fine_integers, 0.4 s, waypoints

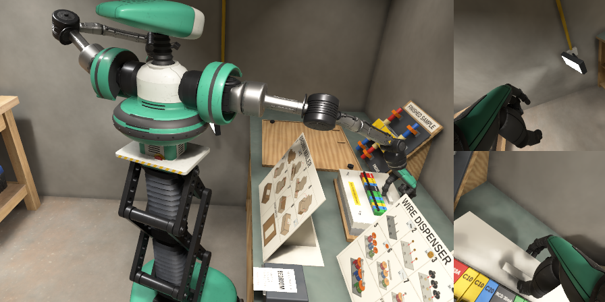R 264 -803 88, -9 19 -98, 24 -95 -21, 53, tips 14 12 125, 24 80 126, 6 80 125, -10 43 56, -22 42 51. L 403 289 337, 1 -1 -100, -83 -56 0, 38, tips 15 -10 124, 16 -83 126, 7 -44 74, -10 -41 66, -21 -39 59. Base. Camera -908 -606 826, 81 33 -49, 39 -92 3
26409,-80265,8802,-29116,-3761,907,5321,1445,1173,12452,2377,7998,12555,631,7990,12518,-1028,4284,5586,-2213,4210,5063,40327,28940,33748,27747,-14635,186,3786,1515,-1045,12419,1552,-8288,12552,663,-4374,7433,-966,-4051,6567,-2131,-3853,5921,0,0,0

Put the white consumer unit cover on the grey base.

26415,-80204,8769,-29116,-3760,917,4545,1445,1372,12451,2372,7903,12554,631,7893,12520,-1042,4301,5575,-2174,4213,5050,40354,28958,33733,27744,-14634,184,3791,1443,-1006,12421,1556,-8356,12552,664,-4375,7443,-969,-4051,6519,-2079,-3855,5887,8,0,0
